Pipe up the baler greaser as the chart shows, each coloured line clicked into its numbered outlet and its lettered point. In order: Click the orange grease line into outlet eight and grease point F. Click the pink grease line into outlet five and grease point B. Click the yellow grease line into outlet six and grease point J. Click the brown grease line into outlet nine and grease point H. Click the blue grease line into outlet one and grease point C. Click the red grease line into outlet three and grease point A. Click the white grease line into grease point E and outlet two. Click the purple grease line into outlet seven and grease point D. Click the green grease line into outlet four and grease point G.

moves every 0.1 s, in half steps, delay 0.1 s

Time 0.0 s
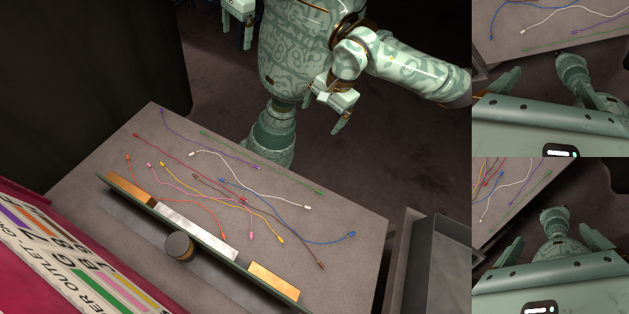C558 R502602427500600500443500582110e471553492 L565620357500600499443500582110e636583352

hold
R500506500 L500506500e499510498
R500520500e500514500 L500520500e494536494
R498536501e497528499 L500536500e492560491
R497548499e494538499 L500548500e492568491
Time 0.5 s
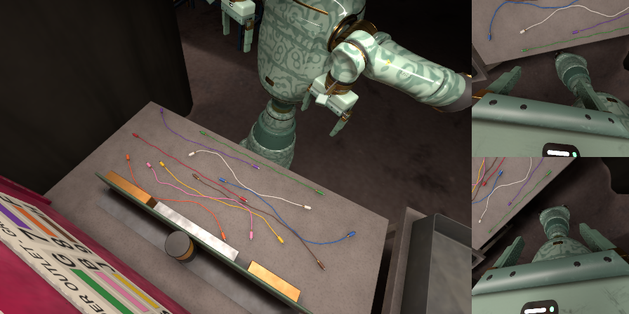C558 R502606427500600500443500582110e471556492 L565624357500600500443500582110e635590351

R500552500e493542497 L499550498e493564493
R501546502e493542497 L500546500e494562494
R501532502e496538498 L503534501e493556493
R502516503 L503516501e496536493
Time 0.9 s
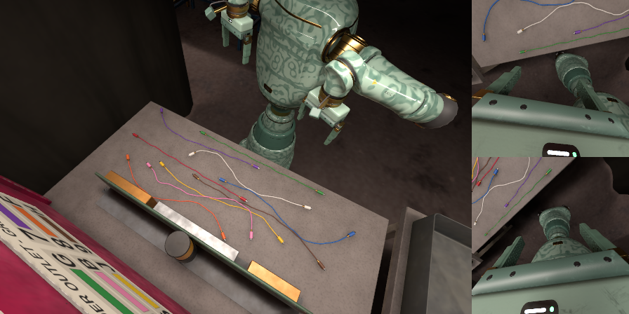C558 R501615427500600500443500582110e470563491 L565634357500600500443500582110e634600350

L501502502e498514497
Le501500497
R503500501
hold
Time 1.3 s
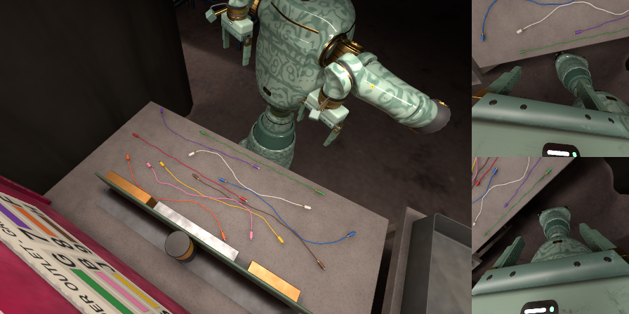C558 R502616427500600500443500582110e470566491 L565634358499600500443500582110e633605349

hold
hold
L497500499498500501500
L493502497
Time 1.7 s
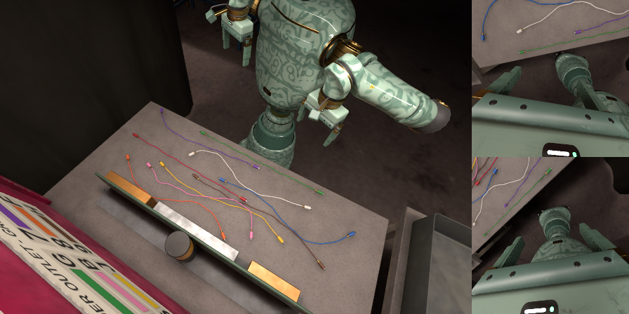C558 R502616427500600500443500582110e470566491 L565635357499600500443500582110e633605349

L489504493497502502500
L485504491495502503500
L480506486493504504500
L474508485491504505500
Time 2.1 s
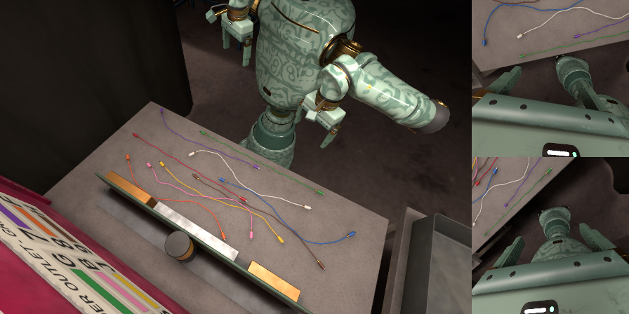C558 R502616427500600500443500582110e470566491 L562635356498600497444501583110e632604349

L470508481490506506500
L463508478486508508500
L458510477485508509500
L454512474483510510500
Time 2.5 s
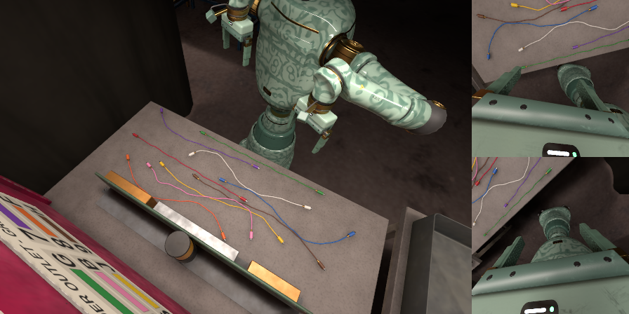C558 R502616427500600500443500582110e470566491 L554638351492599487448506585110e628604347

L447512471481514511500
L442512470480516513500
L435510470478520514500
L427508469474522516500
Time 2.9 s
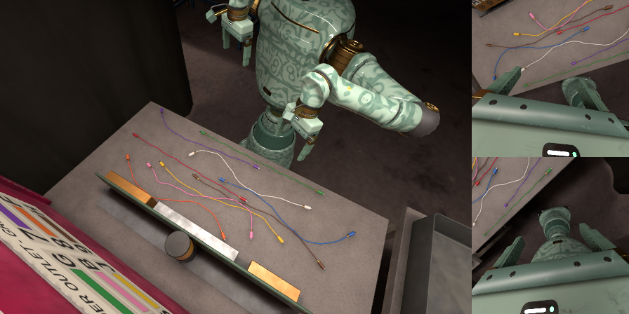C558 R502616427500600500443500582110e470566491 L544640345483596477456514589110e623604345

L420508469471526518500
L414506471469530519500e466504490
L410502475467534518500
L406498480462538519500
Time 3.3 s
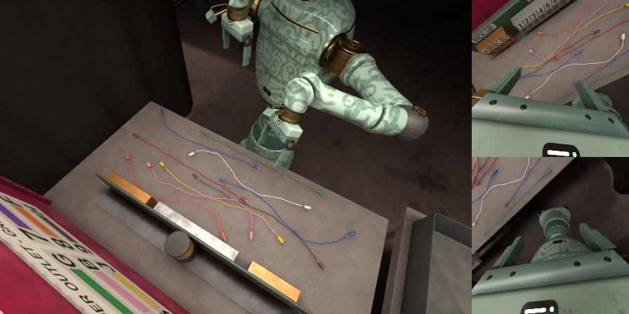C558 R502616427500600500443500582110e470566491 L526642339466587463471528592110e616605343

L401494488460542520500
L397492497458546519500
L396488510453550519500
L394486523449552520500
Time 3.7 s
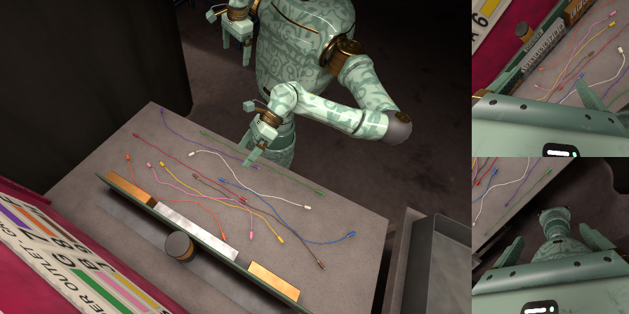C558 R502616427500600500443500582110e470566491 L505641337443569454494552585110e607608341

L396484538447556521500
L399480553444560520500
L404468568442564524500
L412454582441570527500
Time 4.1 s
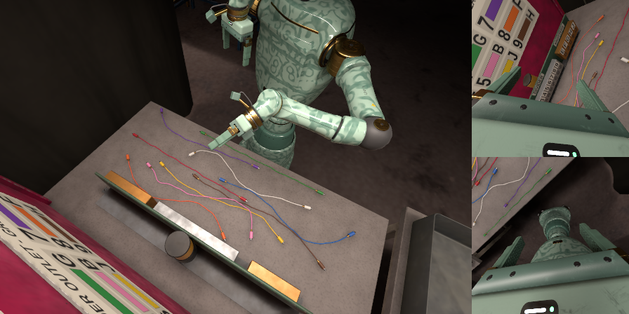C558 R502616427500600500443500582110e470566491 L483638346418542462515581556110e597614341

L426442594435572528500
L442432613426574532500
L461432632418576534500
L481442645411576535500
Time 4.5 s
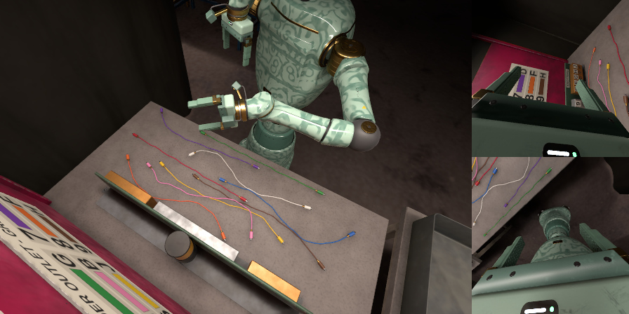C558 R502616427500600500443500582110e470566491 L469625367401511497511599501110e591617341

L500464650409572535500
L518488648407572536500
L534512639404570535500
L546538624405568532500
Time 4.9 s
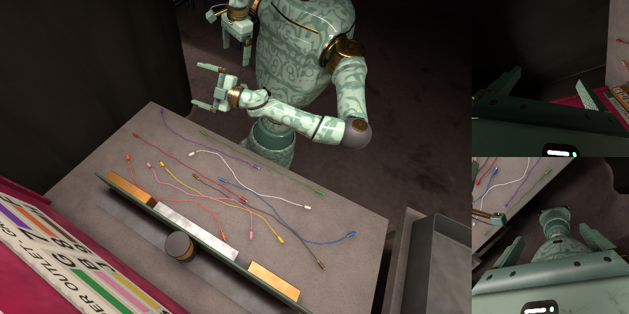C558 R502616427500600500443500582110e470566491 L470620397411501545472577442110e585616342

L551560607407568531500e471500506
L556578583407566529500e472506508
L554592558408564526500e474504507
L553596533410562522500e472498508
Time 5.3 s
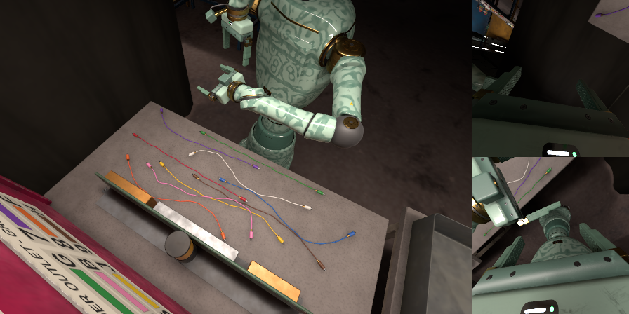C558 R502616427500600500443500582110e470566491 L482636419441531574425512435110e578616343

L547598508415558519500e475494506
L541594487418554515500e474490507
L535588469420550511500e474490507
R501498502 L528578454424548509500e472490508
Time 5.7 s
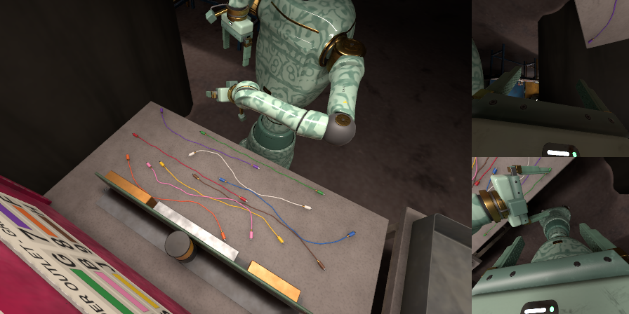C558 R502616427500600500443500582110e470566491 L490654418461563567408475470110e574615344

L521568443429544506500e476492507
L516556434432538504500e479492508
L512544432437532501500e479492508
L508532432441530499500e479496508
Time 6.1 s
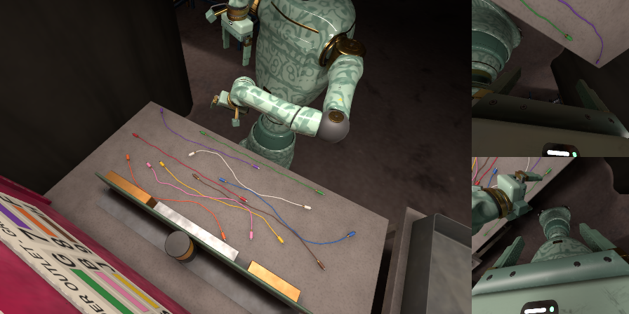C558 R502616427500600500443500582110e470566491 L494668406473589537407466514110e570614346

L503522432445526498500e479494508
L501512436451520497500e483492506
L501506441456516497500e484496508
L500498446460514496500e485494507
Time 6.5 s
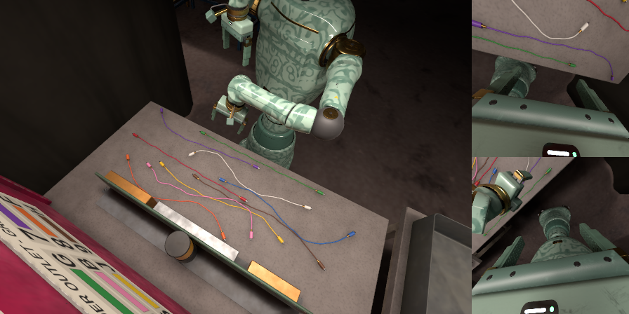C558 R502616427500600500443500582110e470566491 L494672392479598505412478541110e566613347

L500494453465512496500e487494506
L498494459470510497500e489496505
L497492464473508498500e490496504
L499492472477504497500e490498504
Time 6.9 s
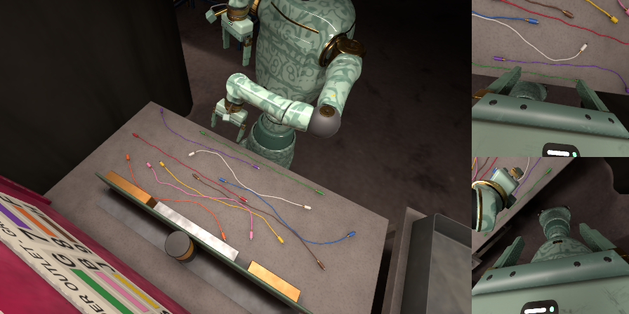C558 R502616427500600500443500582110e470566491 L494671382480597483415492553110e564612348

L499492479483504499500e493498504
L501494486487502498500e495498503
L501496490492502498500e497498502
hold
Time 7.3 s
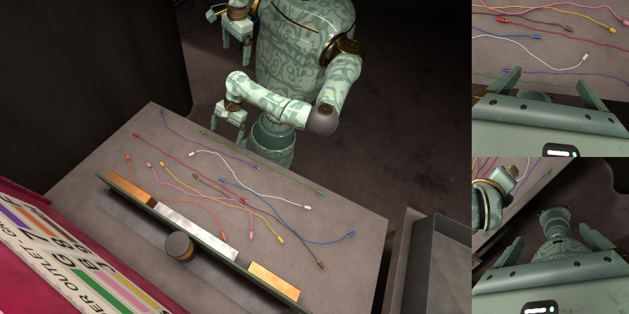C558 R502616427500600500443500582110e470566491 L494670378481594473417499555110e562612349

L499498498
hold
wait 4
L503498501
hold
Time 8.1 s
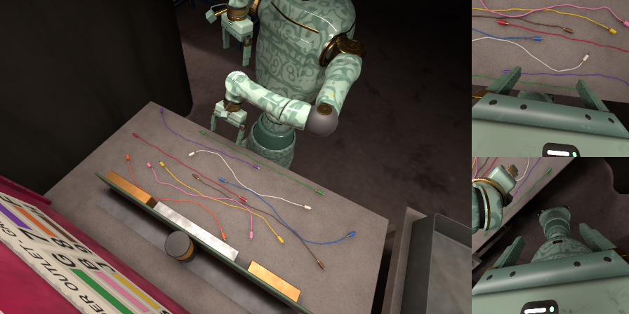C558 R502616427500600500443500582110e470566491 L493670377481594472417500556110e562611349

hold
hold
R489508509500504500460 L501500502498500501460
R475518517498510501460 L501500502498500501460
R461528528497520502460 L499500503500500500460
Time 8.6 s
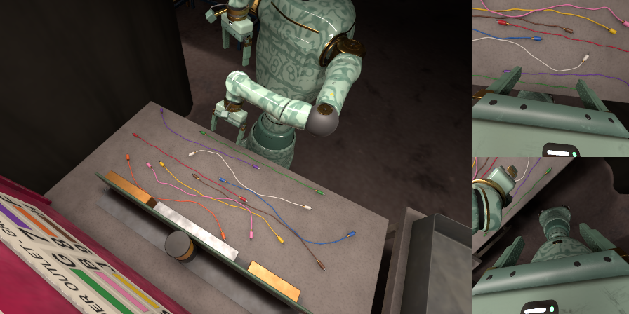C558 R501617428500600500444500583105e469566492 L494670377481594472417500556096e562611349

R451534535498530504460 L498502501500500500460
R447538540498536504460 L500504500500500500467
R447540540498538504488 L502504499
R447538540498538504500 L503504501
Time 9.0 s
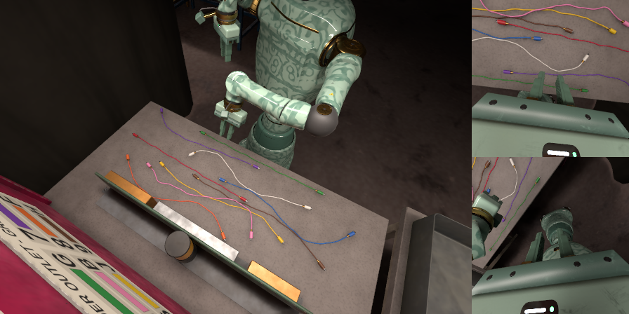C558 R491624435498600499462501592027e463571501 L493670377481594472417500556023e562612349

R445538541496538505500 L501506502
R445540541497538507500 L500506500
R447540540499538506500 L500506500
R446538538500538504500 L501508502
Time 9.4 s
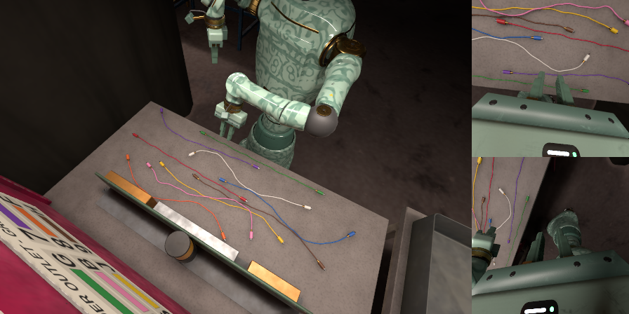C558 R480633443494600497489502599025e458576512 L493672377481594472417500556023e562612349

R446538538499538506500 L501510502
R447538540499538506500 L500510500
R447540540499538506500 L500508500
R447540540500538504500 L501508502
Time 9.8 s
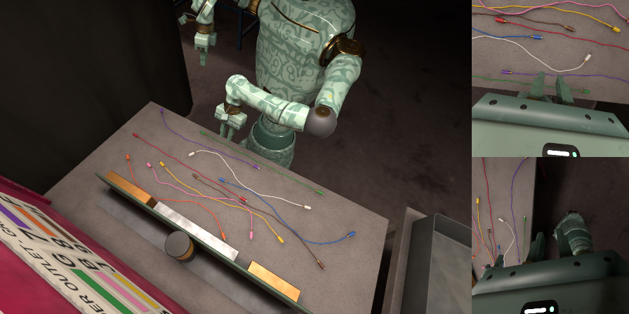C558 R469641452491600499517503599025e456582522 L493674377481594472417500556023e562614349

R447538540501538506500 L501510502
R447538540501538506500 L501510502
R447538540501536506500 L500508500
R446538538501536506500 L500506500
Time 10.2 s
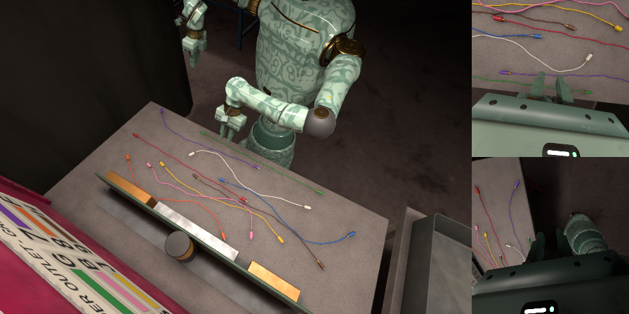C558 R457650460487599502544503590025e455587530 L493676377481594472417500556023e562615349

R446540538501538506500 L502506499
R447538540500538504500 L503506501
R447538540500538504500 L501506502
R447538540503538505500 L501506502
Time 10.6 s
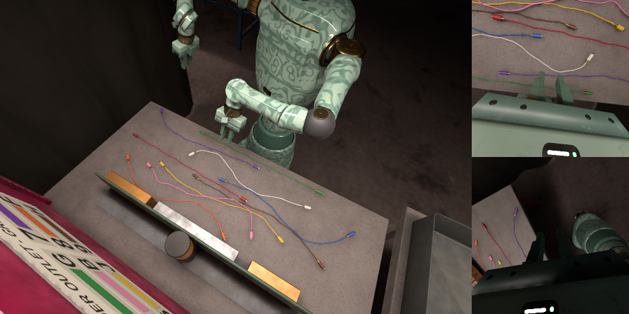C558 R446659469485599507566505575025e454592536 L493678377481594472417500556023e562616349

R449540539503538505500 L500506500
R449540539503538505500
R447538540503538505500 L500504500
R447538540503536505500 L501504502
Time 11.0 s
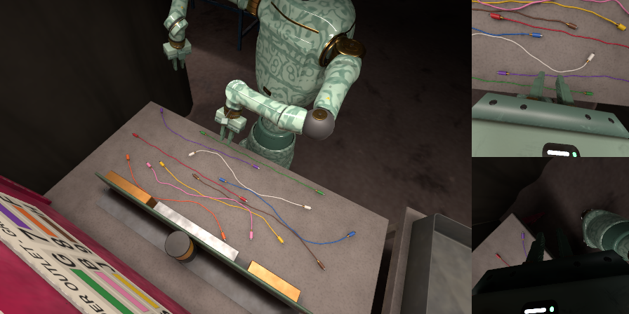C558 R435667477485598514584505553025e454597539 L493679377481594472417500556023e562616350

R449538539504536502500
R452536536504534502500
R454534533502530503500 L500502500
R465526526502520503500
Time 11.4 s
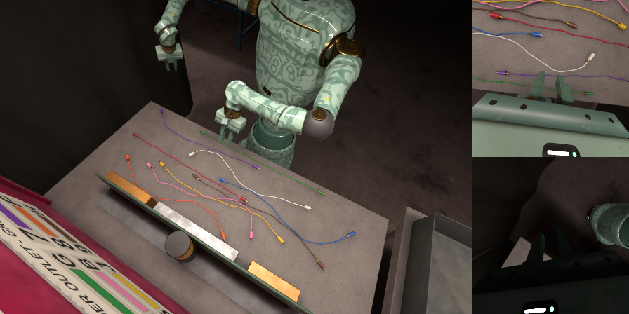C558 R424676486488597520595506529025e454602539 L493679377481594472417500556023e561617350

R478516518501510502500
R491506508
hold
R500500500
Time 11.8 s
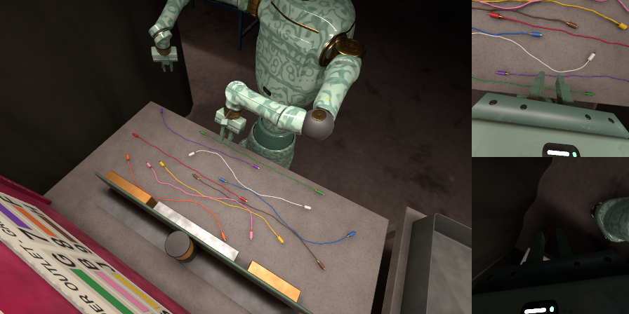C558 R418680490489597522598507520025e454604539 L493680377481594472417500556023e561617350

hold
hold
B501500501
B503500503
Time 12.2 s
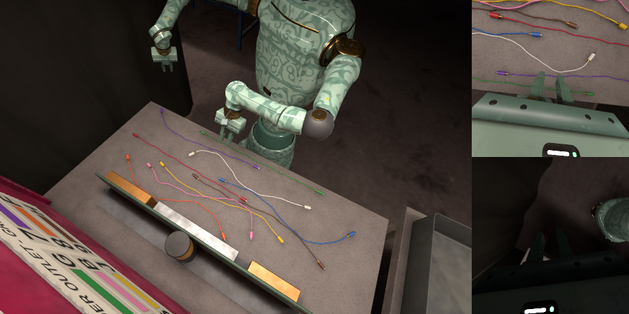C558 R418680490488597522598507520025e454604539 L493680377481594472417500556023e561617350

B506500506
B509501509
B511501511
L502500499 B513501513
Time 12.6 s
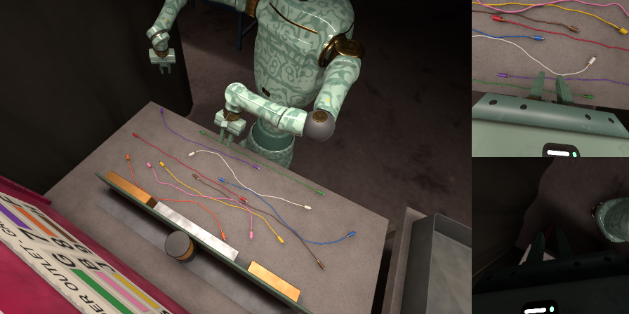C558 R416680485488597522597507522025e451604536 L493680374481594471416500554023e562617348

B516501516
B518501518
B520501519
B521501521
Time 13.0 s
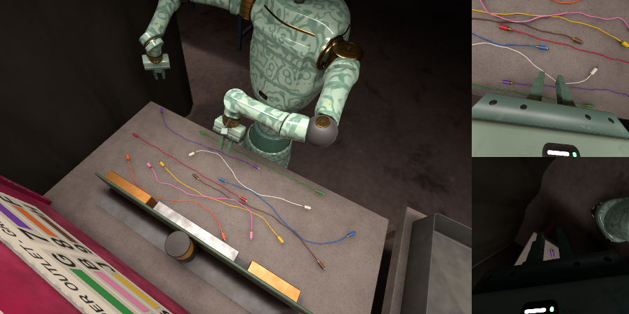C558 R410680473487597521596507527025e443604526 L493680366483594470413500550023e562617344

B523501523
B524501524
B525502525
B526502526
